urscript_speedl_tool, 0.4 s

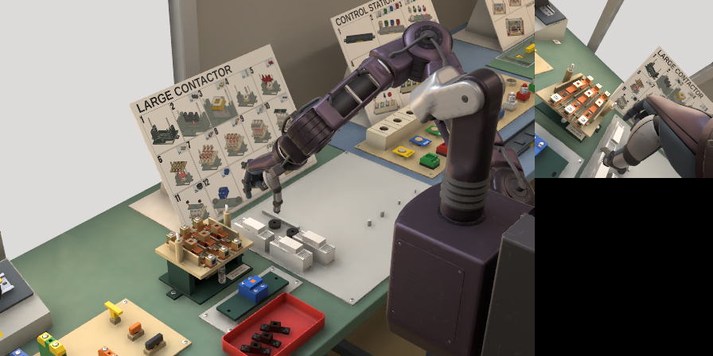R -15 826 1274, -1 100 1, -74 -2 67, 39, tips 13 4 105, 13 74 106, 6 37 62, -8 34 56, -18 34 49. Base. Camera 979, 0 52 85, 100 1 0

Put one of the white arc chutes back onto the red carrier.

speedl(in_tool([-0.186, -0.102, 0.129, 0.03, 0.00, 0.02]), a=5)
rq_move(134)
set_thumb([0.000, 0.000, 0.000])
set_index([0.000, 0.000, 0.000])
set_middle([0.000, 0.000, 0.000])
set_ring([0.000, 0.000, 0.000])
set_little([0.000, 0.000, 0.000])
set_base([0.000, 0.000, 0.000])
